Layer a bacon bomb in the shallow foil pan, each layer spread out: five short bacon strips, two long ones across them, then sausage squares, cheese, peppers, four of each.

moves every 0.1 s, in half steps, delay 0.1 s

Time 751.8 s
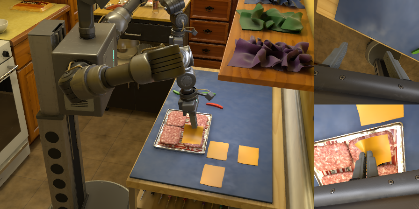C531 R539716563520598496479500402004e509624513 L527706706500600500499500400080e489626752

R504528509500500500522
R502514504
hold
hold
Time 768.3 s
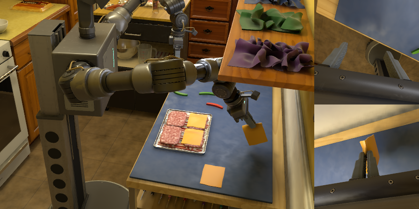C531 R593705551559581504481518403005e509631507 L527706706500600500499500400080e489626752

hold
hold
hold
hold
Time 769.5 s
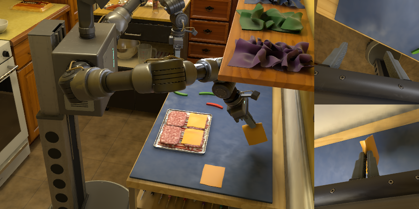C531 R593705551559581504481518403005e509631507 L527706706500600500499500400080e489626752

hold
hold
R492498502
R481496507
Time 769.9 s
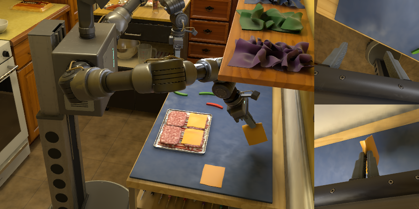C531 R593705551559581504481518403005e509631507 L527706706500600500499500400080e489626752

R464492517500500504500
R444492526500500509500e492472506
R424490536497500512500
R407490542496500515500
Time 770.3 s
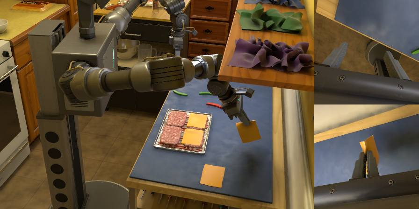C531 R586704554557582504481518403005e508628507 L527706705500600500499500400080e489626752

R398492546495500518500
R394494548495500518500
R394496548496500520500e496462533
R392500548496500520500e496462537
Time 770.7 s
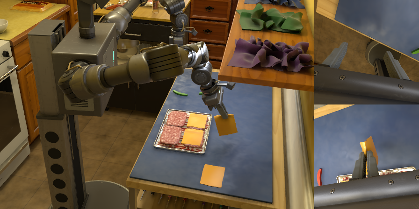C531 R566702563548588501479513403005e506621511 L527706706500600500499500400080e489626752

R391498549496498520500e497464541
R393498550496498520500e499468545
R396500547496500520500e500472547
R400502547496500520500e500474551
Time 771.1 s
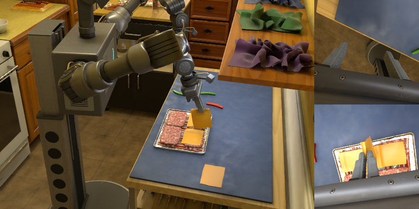C531 R543701573536593499479507403005e505614519 L527706706500600500499500400080e489626752

R415502544496500515500
R431504541499500512500
R452510540500500509500
R471518538499500507500
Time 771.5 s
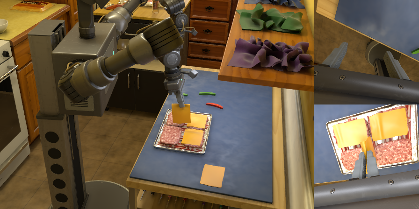C531 R526702582527596497478503402005e506609529 L527706706500600500499500400080e489626752

R493526541498500505500
R506534546500500504500
R513546547500500504500
R515556546500500504500
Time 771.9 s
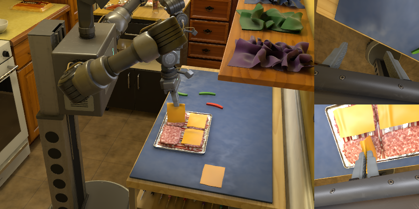C531 R523707591523597496478501402005e510612539 L527706706500600500499500400080e489626752

R512556541500500504500
R511552532
R508542521
R503530512500500500521e509518518
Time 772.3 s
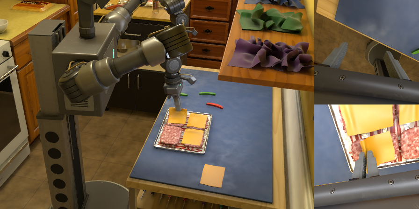C531 R526718599520598495478500403005e515622549 L527706706500600500499500400080e489626752

R500514504
hold
R500500500
hold
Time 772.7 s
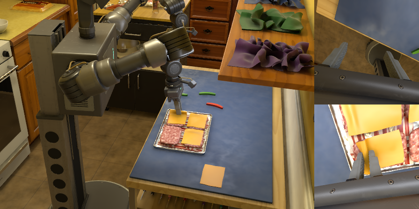C531 R526722601520598495478500403019e517624552 L527706706500600500499500400080e489626752

hold
hold
hold
R500472496
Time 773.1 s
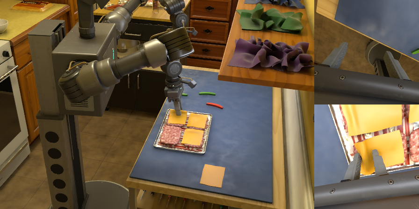C531 R526723601520598495478500403026e517624551 L527706706500600500499500400080e489626752

R504448485500500500503
R513452456501500502500
R521474428502500504500
R531494406503500505500
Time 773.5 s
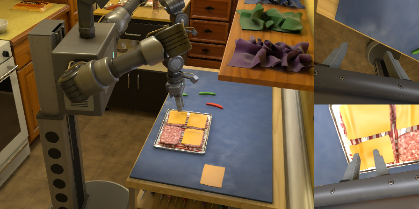C531 R528714595519598496478500403029e514619546 L527706706500600500499500400080e489626752

R534506393503502507500e486508394
R534510389502502508500
R534508389502502508500
R533508392502502508500
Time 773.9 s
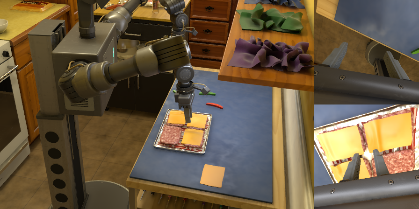C531 R535715573514599497477501403029e511620524 L527706706500600500499500400080e489626752

R535508391501502506500
R536508388501502506500
R536508388502502508500e468512437
R534508389502502508500
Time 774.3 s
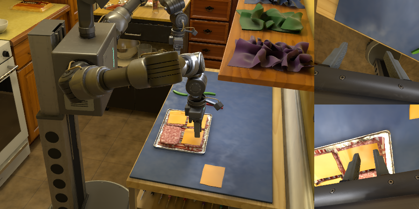C531 R542717550508600499476501403029e506625506 L527706706500600500499500400080e489626752

R535508391501502506500
R535508391501502506500
R535508395501502506500
R528506414500502504500
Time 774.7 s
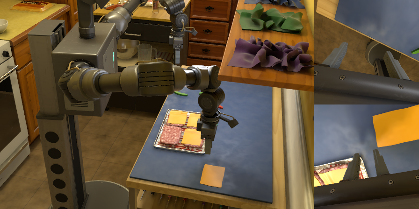C531 R550719527502600500474501403029e500628495 L527706706500600500499500400080e489626752

R520506435
R511502466
R503500488500500500500
hold
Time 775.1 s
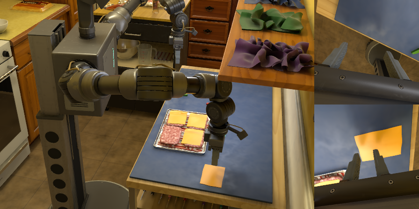C531 R553720515501600500474500404029e499631492 L527706706500600500499500400080e489626752

hold
hold
hold
R500520500
R500538500498502501500
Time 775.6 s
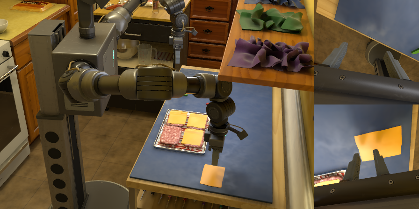C531 R554720515501600500474500404029e499631492 L527706706500600500499500400080e489626752

R500548500
R502544499500500500500
R500530500
R500514500e502518495
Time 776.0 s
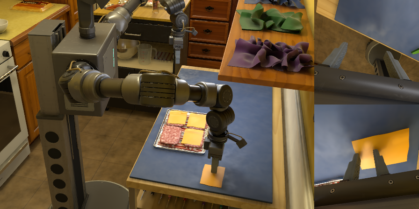C531 R554729515500600500473500404029e501636492 L527706706500600500499500400080e489626752

R498508501500500500490e503514496
R500508500500500500490e501510497
R500508500501500502490
hold
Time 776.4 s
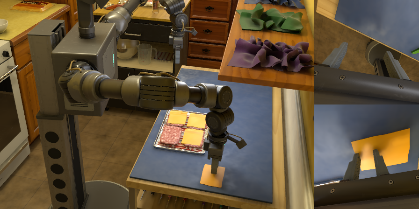C531 R554729515501600499473500404022e501638492 L527706706500600500499500400080e489626752

R500508500500500500490
R500508500500500500490
R500508500500500500496
hold
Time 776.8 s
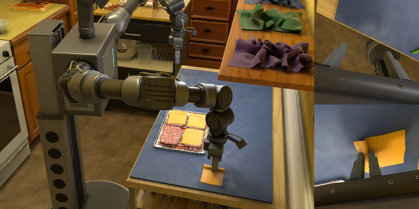C531 R554729515501600499473500404011e501638492 L527706706500600500499500400080e489626752

R500508500501500502496
hold
R500504500
R499484498501500497497
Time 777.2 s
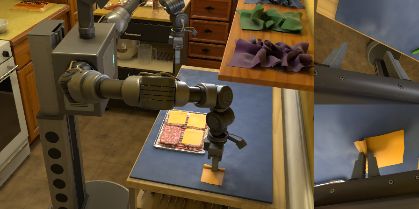C531 R554729515500600499473499404007e501638492 L527706706500600500499500400080e489626752

R498458496499500494500
R498436501497500484500
R500428509492500473507
R502428519492500468500
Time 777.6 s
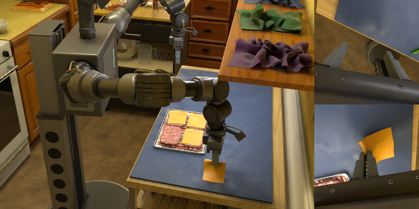C531 R554720515508600498473500404004e498634489 L527706706500600500499500400080e489626752

R507434525492500468500
R508444527494500478500
R508454523496500486500
R505472515e497478508
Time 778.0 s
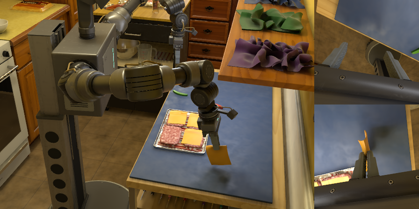C531 R555707520527596493473500404005e492627487 L527706706500600500499500400080e489626752

Re498488505
hold
hold
hold
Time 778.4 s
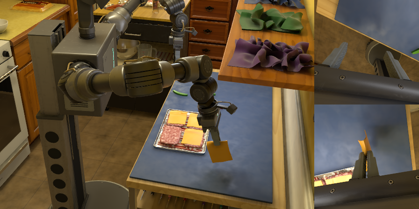C531 R555705522529595492473500404005e491624488 L527706706500600500499500400080e489626752

hold
hold
hold
hold
